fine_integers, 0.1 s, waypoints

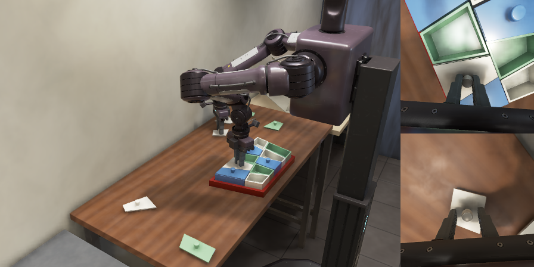R 583 -204 875, 0 0 -100, 75 -67 0, 36. L 326 71 920, 0 0 -100, -94 35 0, 17. Base. Camera -284 1243 1739, 50 -73 -46, -83 -56 -1
58345,-20427,87543,-28668,-12826,64,3577,32572,7149,92040,17945,-25733,-32,1680,0,0,0

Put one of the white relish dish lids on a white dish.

58371,-20413,87600,-28635,-12951,3,977,32574,7153,92052,17832,-25850,9,3579,-12,20,-2
